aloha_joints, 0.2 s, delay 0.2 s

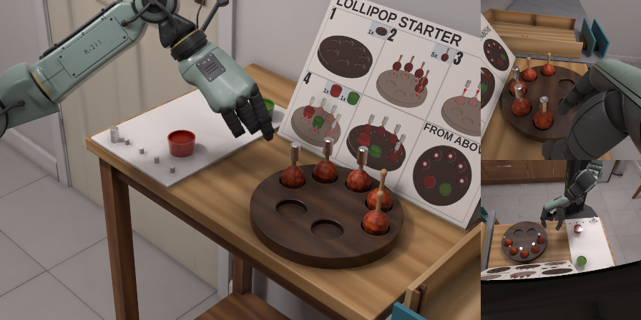R joints 47 21 101 -32 -89 80, 437 -533 966, 37 -28 -89, -61 -79 0, 28, tips 20 24 149, 20 88 150, 8 53 89, -13 48 79. Torso joints 660. Camera -548 -942 1602, 76 34 -56, 42 -91 2
[0.821, 0.371, 1.766, -0.564, -1.555, 1.402, 0.24, 0.020, 0.024, 0.149, 0.020, 0.088, 0.150, 0.008, 0.053, 0.089, -0.013, 0.048, 0.079, 0.660]

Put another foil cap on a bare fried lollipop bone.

[0.704, 0.192, 1.988, -0.601, -1.643, 1.426, 0.24, 0.020, 0.023, 0.149, 0.020, 0.088, 0.150, 0.007, 0.053, 0.089, -0.013, 0.048, 0.079, 0.660]
